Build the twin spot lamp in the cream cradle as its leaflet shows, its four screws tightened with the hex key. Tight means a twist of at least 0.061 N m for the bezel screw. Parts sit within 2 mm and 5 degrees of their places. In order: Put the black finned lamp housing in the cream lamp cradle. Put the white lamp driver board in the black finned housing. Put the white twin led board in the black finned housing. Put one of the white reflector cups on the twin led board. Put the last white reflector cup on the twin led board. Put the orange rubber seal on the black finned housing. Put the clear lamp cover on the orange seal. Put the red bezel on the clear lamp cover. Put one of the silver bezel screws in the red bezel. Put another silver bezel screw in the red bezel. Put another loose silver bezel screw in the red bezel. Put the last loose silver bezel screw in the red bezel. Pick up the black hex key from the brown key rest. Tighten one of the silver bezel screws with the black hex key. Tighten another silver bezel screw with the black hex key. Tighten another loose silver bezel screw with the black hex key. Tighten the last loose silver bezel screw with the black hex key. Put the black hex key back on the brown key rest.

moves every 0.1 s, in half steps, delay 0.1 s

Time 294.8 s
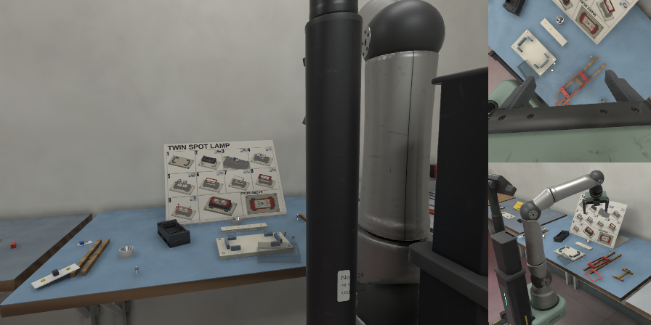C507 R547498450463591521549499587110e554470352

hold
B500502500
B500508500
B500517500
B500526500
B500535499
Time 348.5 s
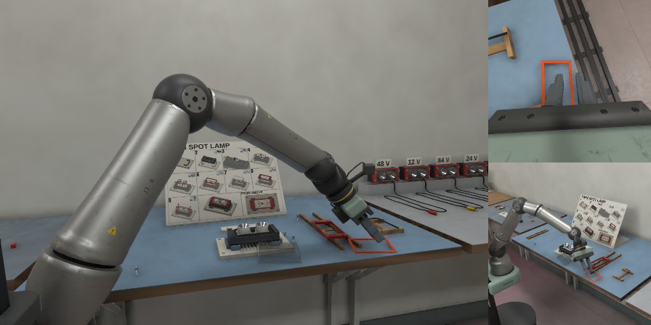C507 R579570415563578497495500400019e473488370

R500534500
R500524500
R500512500
hold
R500502500
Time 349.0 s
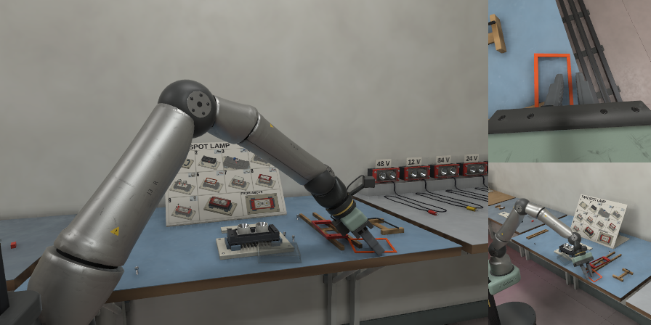C507 R579576415563578497496500400019e474490373

hold
R500502500500500500481
hold
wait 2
R502500500
R502490500
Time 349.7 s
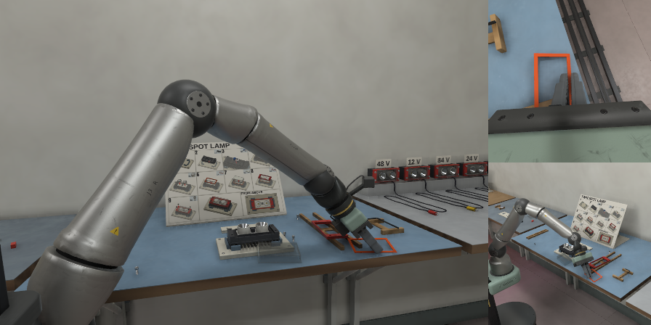C507 R579576414563578497496500400005e474490373

R504480500
R518476503
R535486505
R539500507
R535512505
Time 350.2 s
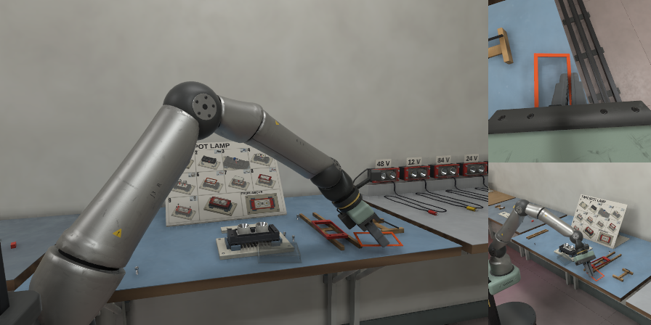C507 R585572415563578497495500400005e477491372

R518520505
R506520502500500500514
R500510500
hold
hold
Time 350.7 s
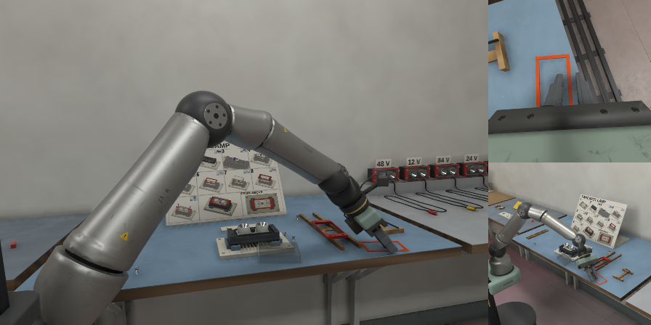C507 R588576416563578497495500400019e481495374

R500498500
R500486500
R498470502500500500540
R489456513500500500540
R478452526500500500540
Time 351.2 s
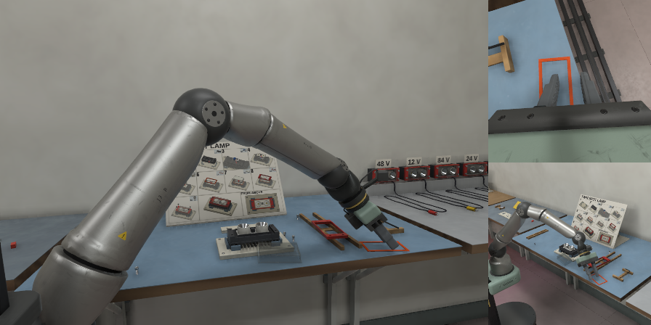C507 R588572416563578497495500400048e480494373

R472460532500500500518
R476474528
R485488517
hold
hold
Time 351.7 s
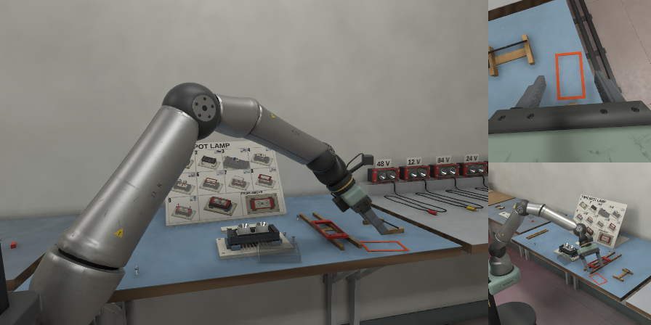C507 R582564423563578497495500400077e476491373

R500500500
R502504502
R516518501
R530534500
R530544500
R520544500
R512536499
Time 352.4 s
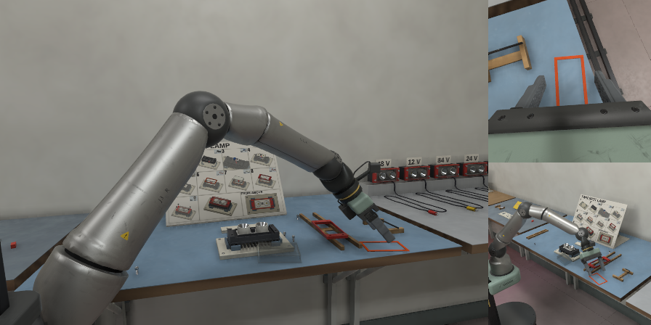C507 R587571423563578497495500400077e480495375

R504526500
R500514500
hold
R500502500
hold
R500502500500500500475
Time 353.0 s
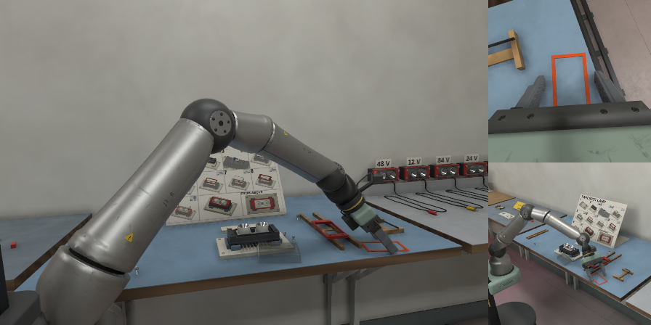C507 R589576423563578497496500400077e482498377

hold
hold
hold
R500500500
R500490500500500500493
R500476500
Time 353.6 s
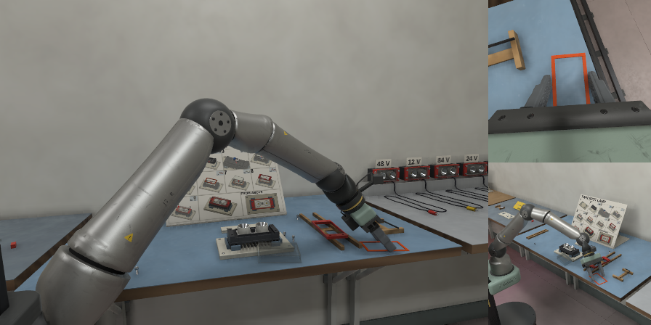C507 R589576423563578497496500400058e482498377

R500458500
R500448500
R500450500
R500460500
R502478500
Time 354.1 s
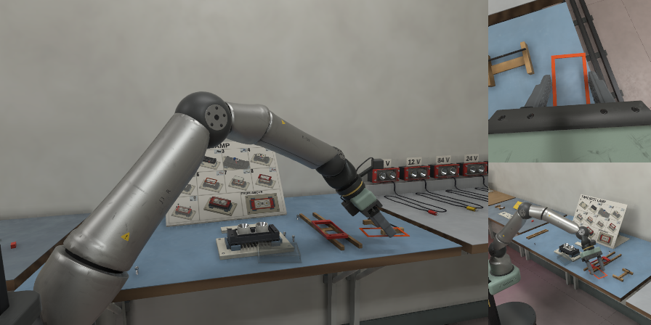C507 R588566423563578497496500400058e481495374

hold
R500500500
hold
R498496500
R488480501500498500500
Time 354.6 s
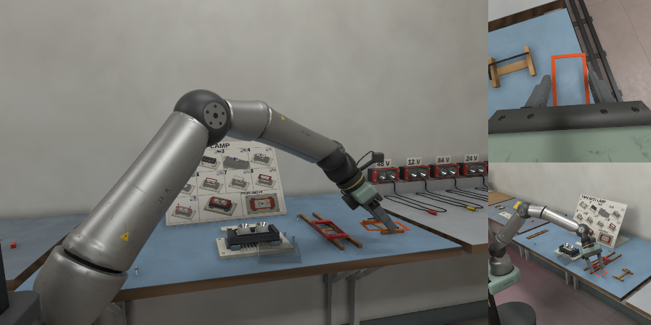C507 R588563423563578497496500400058e480494373

R472462502500496500500
R444462504500494500500
R418476507500494500500
R404486508500494500500
R402496508498494502500
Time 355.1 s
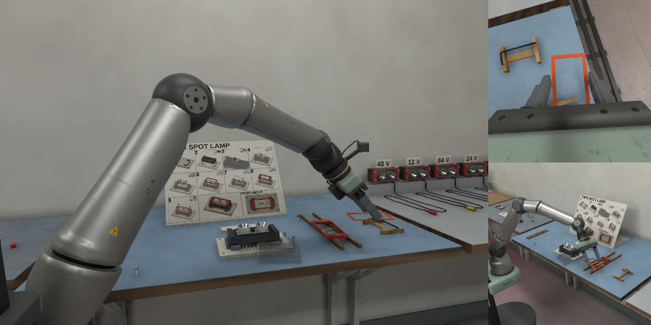C507 R577555424563577500500500400058e471487369

R402500506498492502500
R402502508500492502500
R402500508500494500500
R402500508500494500500
R400500508500492502500
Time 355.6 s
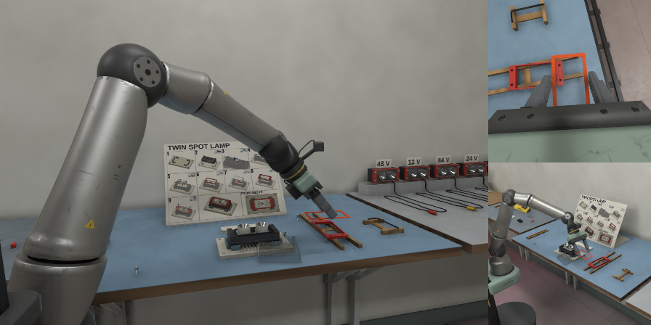C507 R549555426563577504507500400058e455477361

R402502508500492502500
R402502508498494500500
R402500508498494500500
R402502508500492502500
R406506505500492502500
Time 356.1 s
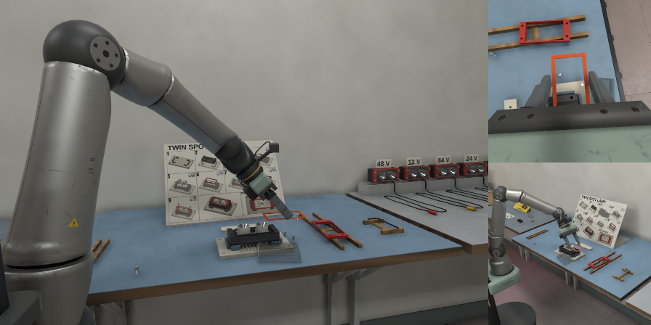C507 R522555428563577509514500401058e443473351

R424516506
R448524504500496500500
R474518502
hold
hold
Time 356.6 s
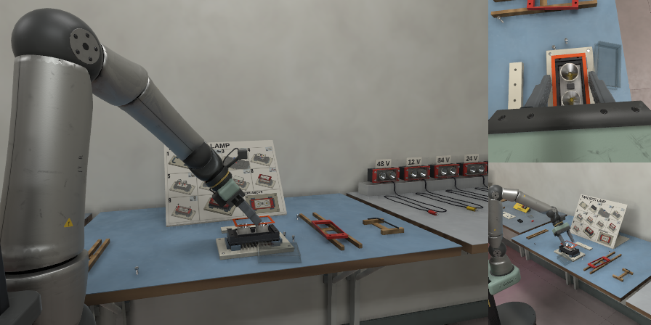C507 R504559429562578512519500402058e438472347

R500500500
R500502500498500502500
R498508502494500504500
R498514502489500507500
R498518502487500507500
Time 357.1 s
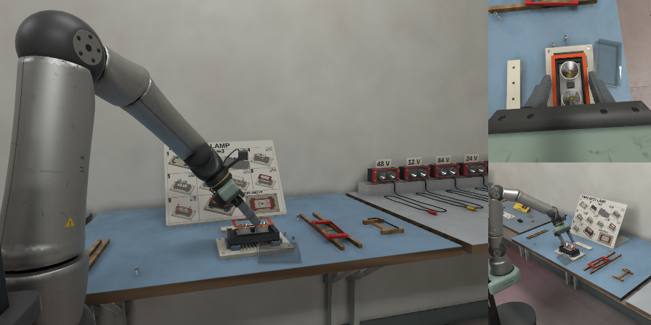C507 R504560429560579510519498402058e439472348

R498518502489500507500
R498514502492500505500
R500508500
R504506500
R506504502
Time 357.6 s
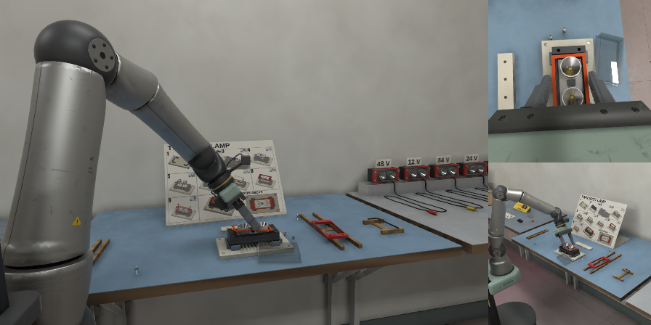C507 R504564429557582504519491402058e441473353

R504504500
R502504498
R498504496502500498500
R496504494504500496500
R498504494511500491500
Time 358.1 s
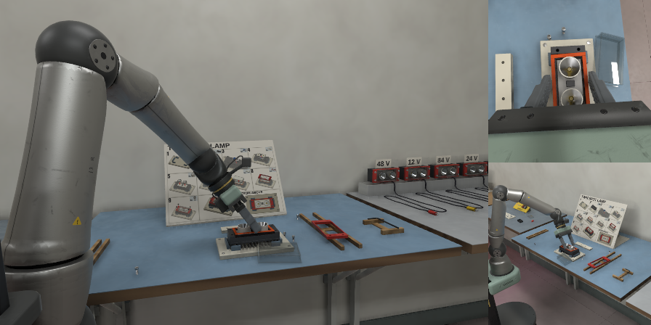C507 R504565429558582504519492402058e441473353

R498508496517500491500
R500506500511500493500
R500502502504500498500
hold
hold
R500500502500500500515
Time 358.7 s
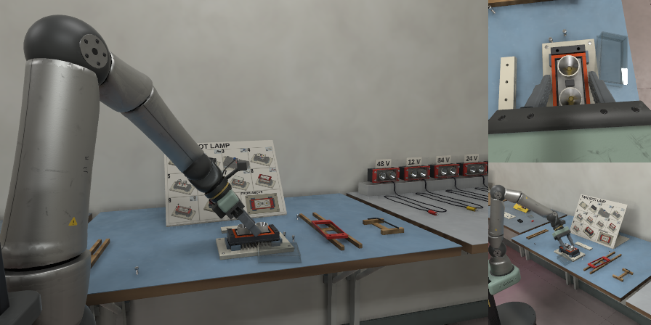C507 R504566428562577512519500402058e439472350

R500500502500500500513
hold
hold
R500496500
R498478500
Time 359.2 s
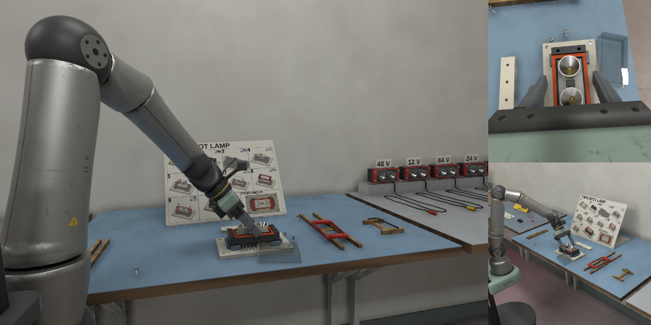C507 R504566429562577512519500402071e440472351

R494458498
R482448495
R469452494
R478472496
R492492499
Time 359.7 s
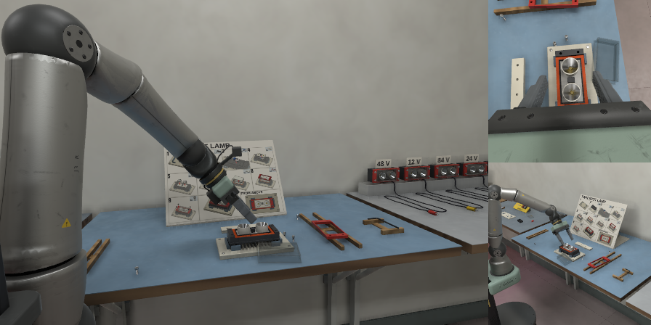C507 R500556428562577512519500402071e437471344

hold
hold
R516500477504506506487
R534502451511512509500
R549504430517516513500
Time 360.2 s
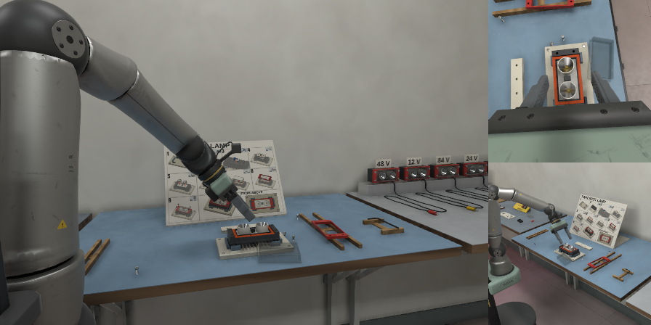C507 R502555424560579512515503401058e436471342

R550512424519518515500
R543524436517518515500
R527536460513514511500
R513526481508508505500
hold
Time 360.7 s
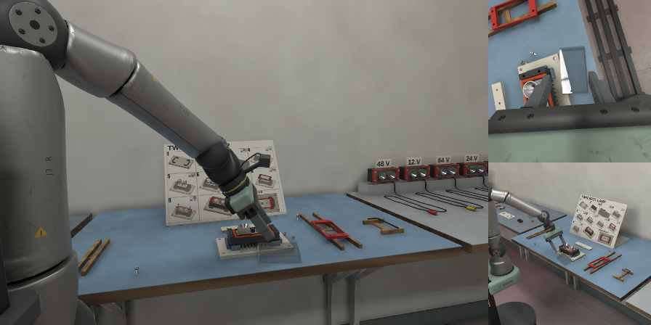C507 R512561409553583516500519402058e435470333

hold
R500500502
R500500502500500500507
R500500500
hold
hold
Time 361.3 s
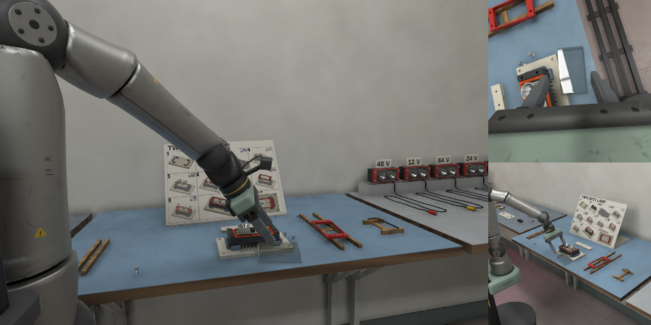C507 R512561409553583516499519402065e435470333

R504504500
R520516500
R538532503
R543544505498498500500
R535546505
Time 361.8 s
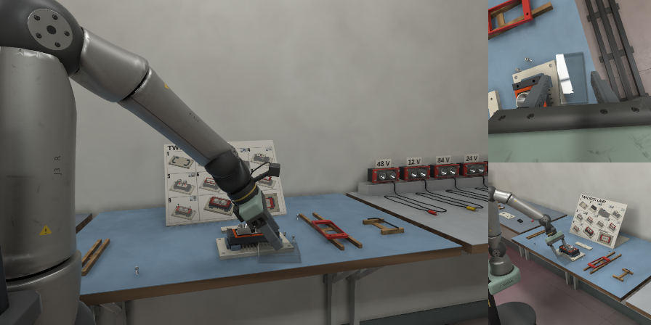C507 R518566409553583516499519402065e438470337

R518538505
R504528504
R498514502
hold
hold
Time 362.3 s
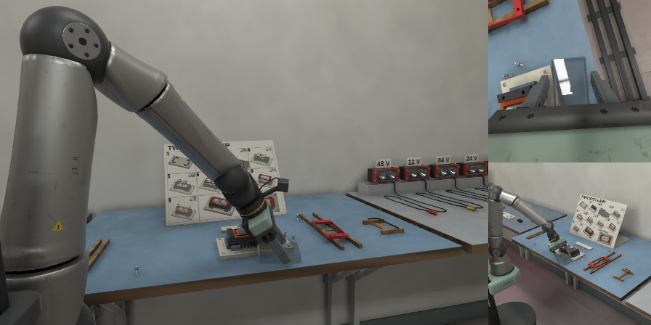C507 R521573410553583516500519402065e442472345

R500500500500500500480
hold
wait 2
R500498500
R500488498
R500476498500500500490
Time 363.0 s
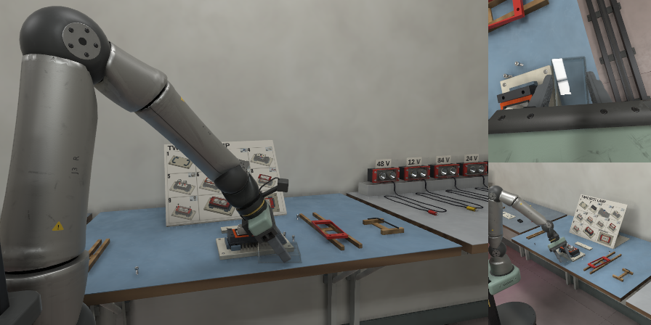C507 R521573410553583516500519402052e442472345

R500460498
R500448500
R500450502
R500460502
R500478502
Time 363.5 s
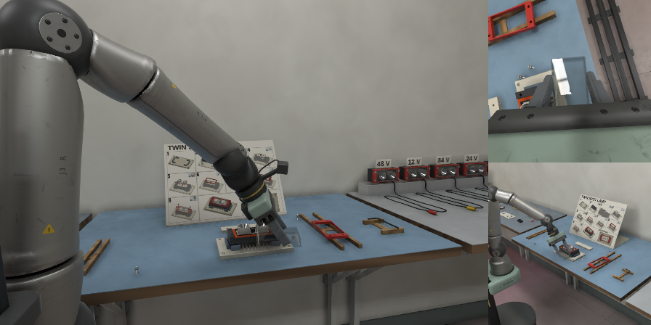C507 R521563410553583516500519402052e439471340

hold
hold
hold
R494484506496496498500
R485470517492492499500
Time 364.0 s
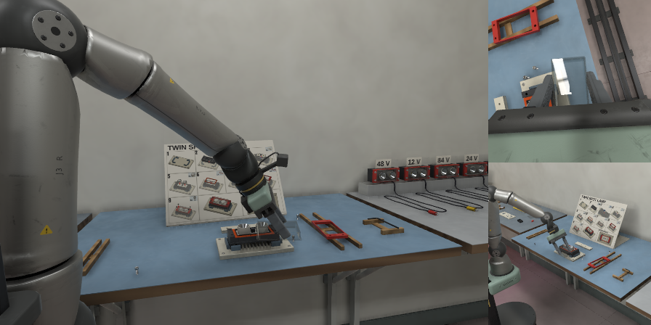C507 R521560410553583516500519402052e439471339

R469472537488490497500
R458482556486486497500
R451494564484486495500
R453504560486486495500
R464516549488488497500
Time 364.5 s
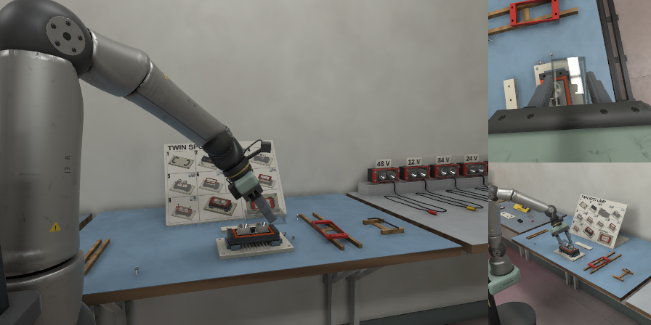C507 R512554421554584511511507401052e438471342

R476522530492490497500
R487516515496494498500
hold
hold
hold
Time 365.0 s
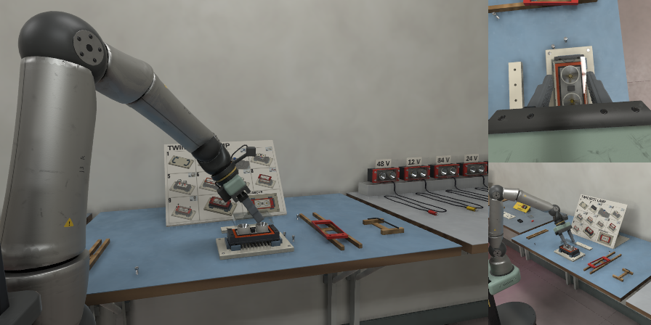C507 R506558429555583510518499402052e439472348

R500518500498500506500
R500534500499500510500
R500528500
R498514500
R500508500
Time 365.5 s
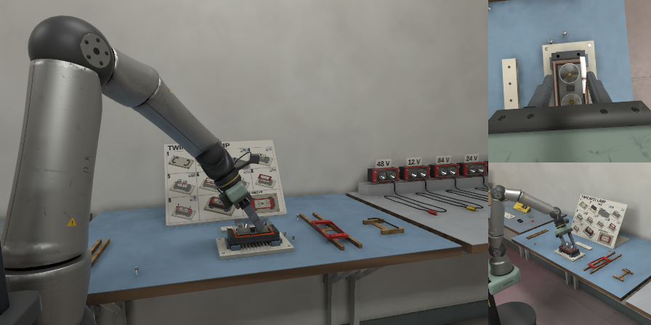C507 R506563429551585509518500402052e441472351

R504506500
R504504500500500496500
R502504502501500492500
R498504500502500494500
R500502500
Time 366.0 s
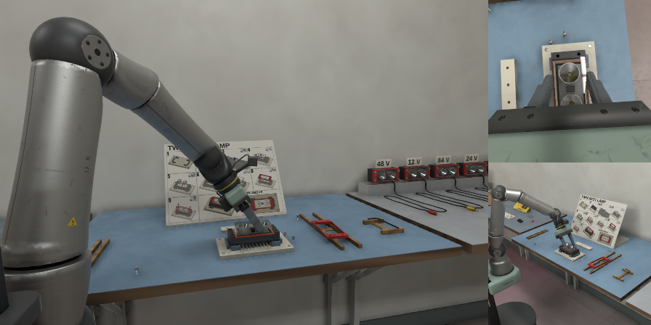C507 R507564429554583510518499402052e440473351

hold
hold
R500502500500500500514
R500502500500500500512
hold
hold
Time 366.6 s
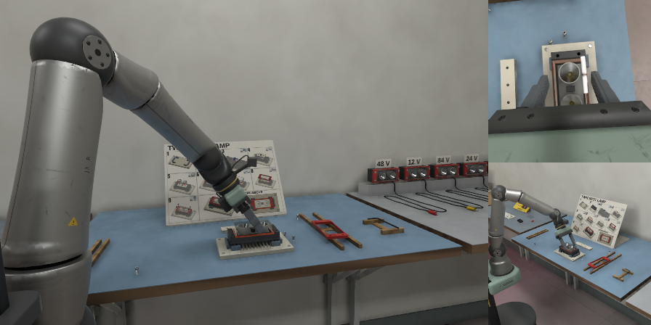C507 R506564429555583510518499402064e440473351

R500488500
R498466500
R488450497
R474448496
R472460496
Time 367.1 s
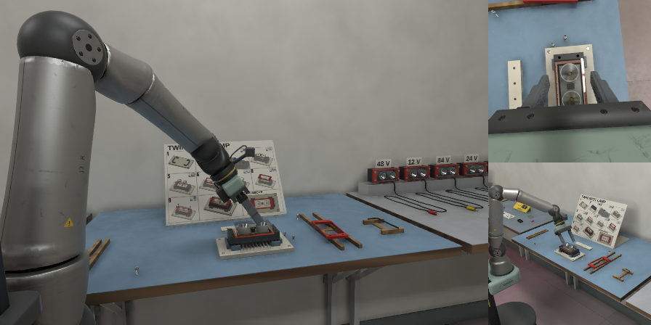C507 R505557429555583510518499402064e439472348

R486482497
hold
hold
B500499500
B500496500
B500491500
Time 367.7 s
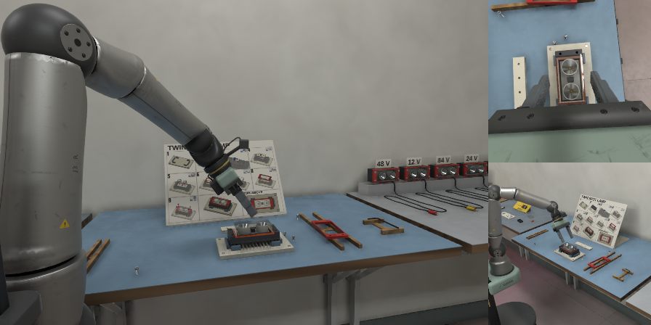C507 R502553428555583510518499402064e438471344

B501484500
B501477500
B500471500
R500500500 B500466500
B501460499
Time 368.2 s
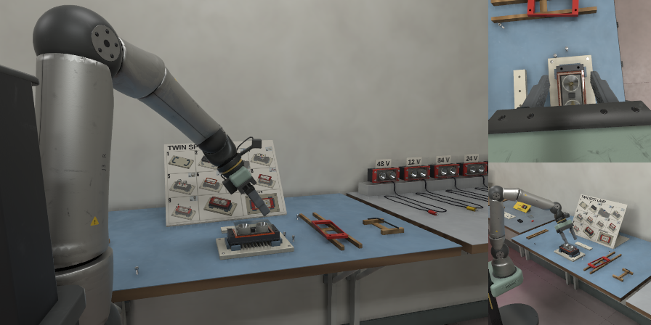C507 R512553430555583510518499402064e447471346

B501454499
B500449500
B501445500
B501441499
B500437499
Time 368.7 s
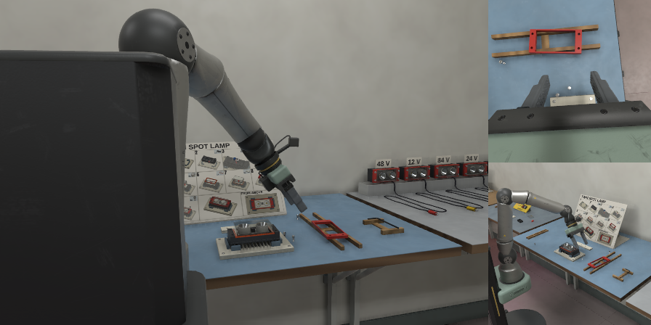C507 R537553435555583510518499402064e473471351

B501435500
B502432500
B501431499
B501429499
B501428499
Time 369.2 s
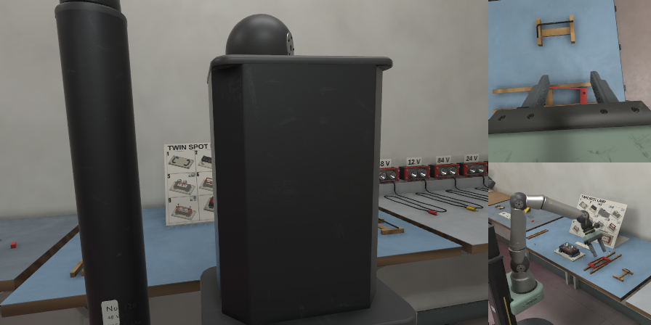C507 R574553441555583509518499402064e509471358

B501428500
B502429500
B501431499
B501432499
B501434500
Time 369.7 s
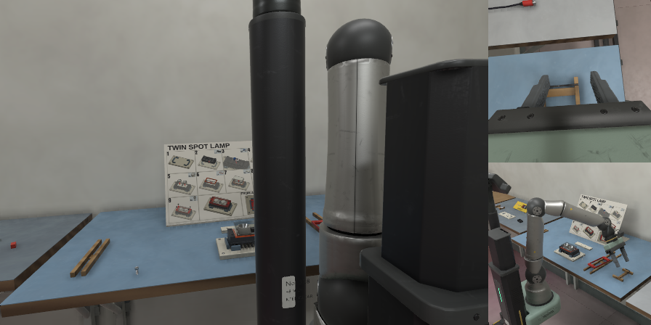C507 R613553448555583509518499402064e548471365

B501437500
B502441499
B501445499
B500449500
B501454500
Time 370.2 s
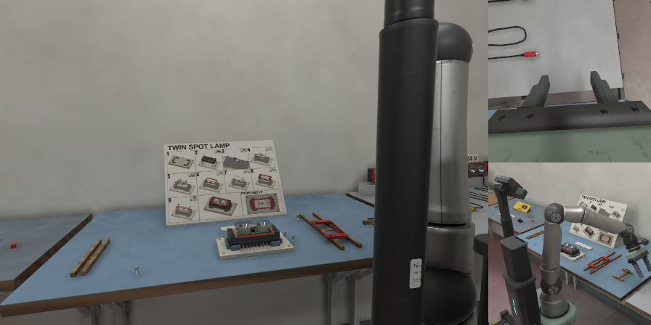C507 R646553455555583509518499402064e581471372

B501460500
B501465499
B501471499
B500477500
B500484500
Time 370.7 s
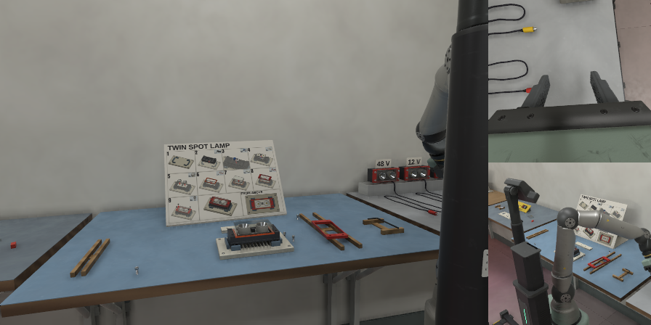C507 R668553459555583509517499402064e603471376

B501490500
hold
hold
hold
hold
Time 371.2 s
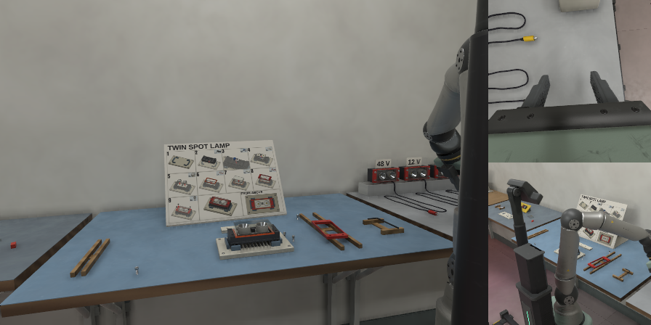C507 R672553459555583509517499402064e607471376

hold
R474500498500510500514
R446500496500522500500
R421500496500534500500
R407500495500540500500
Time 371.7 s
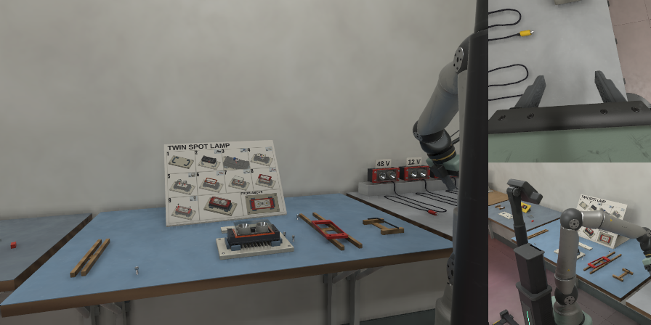C507 R664553459555583503506500400078e606471376

R397500496500542500500
R397500494500542502500
R397502494498544502500
R395502494498544500500
R393500494500542500500
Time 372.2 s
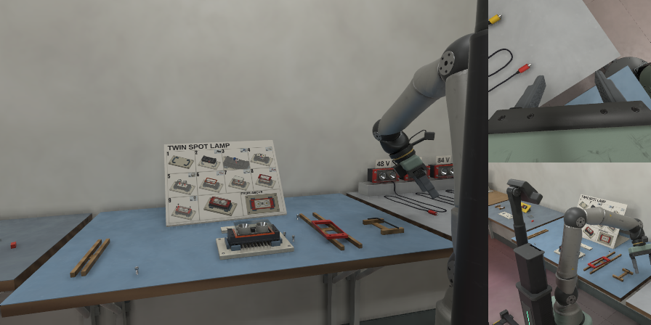C507 R636553457552583481466500406078e604472383

R395500492500544502500
R395502494500544502500
R393502496500544500500
R391500497498544502500
R393500496498542502500
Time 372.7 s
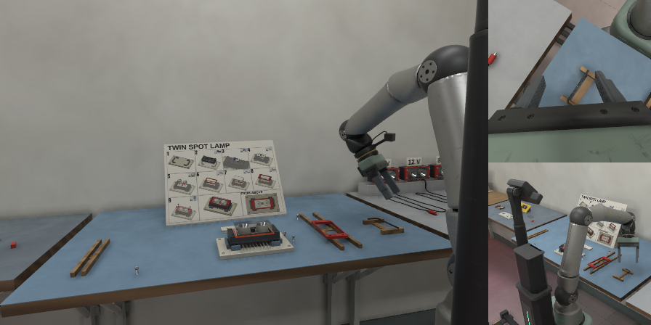C507 R607553455541583463432501427078e600475392

R393500496500542502500
R393502496500542500500
R394502498500544500500
R394502498500544502500
R396508498500542502500
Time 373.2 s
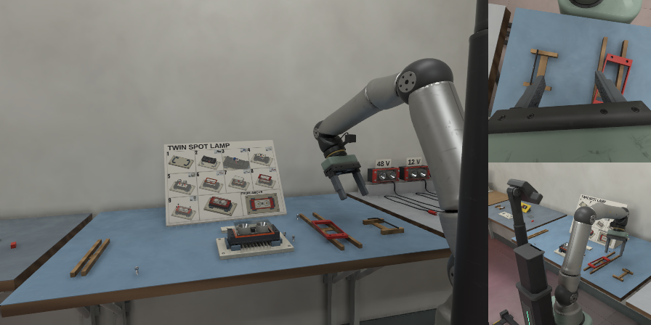C507 R578553454522584450408501460078e594478401

R400520500500542502500
R426534500500536502500
R456542500500528502500
R480528500502516502500
R494510500
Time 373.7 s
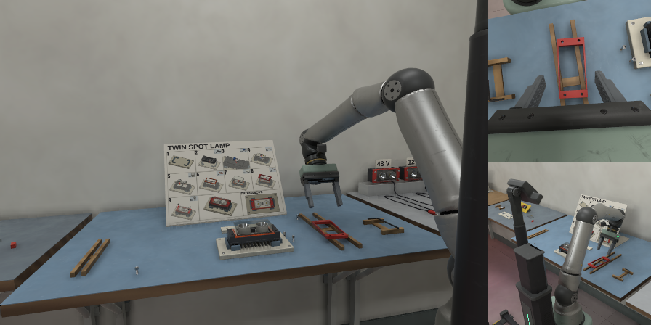C507 R558560454505584445400500491078e589482407

hold
R500500502500500500500
R500502498
R501518486
R502536472
